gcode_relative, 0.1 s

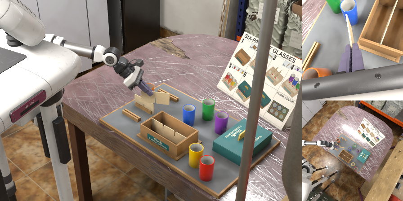R 659 -192 159, 22 -68 -70, -95 -32 1, 2. Base. Camera -666 -967 1175, 71 41 -57, 50 -87 -1

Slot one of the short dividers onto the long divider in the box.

G91 G1 X-3.0 Y-9.2 Z-0.1 A0.0 B0.1 C4.1 S0.1
